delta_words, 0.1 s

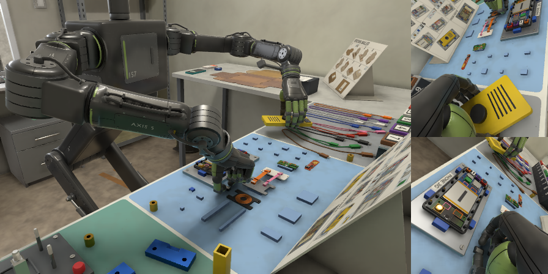R 56 390 580, 0 100 0, 67 0 74, 5, tips 17 32 107, 18 61 108, 7 44 65, -10 41 58, -22 41 52. L 276 335 927, -3 100 0, -2 0 100, 67, tips 15 -7 124, 20 -90 125, 4 -90 125, -13 -90 121, -27 -85 109. Base. Camera 388, 0 40 92, 100 -1 0

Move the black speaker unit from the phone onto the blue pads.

R right 1 up 1 close 1t500501500i500501500m500499507r500499506l501499504 L right 0 close 15t504439476i500539493m501521496r501511500 B500500500
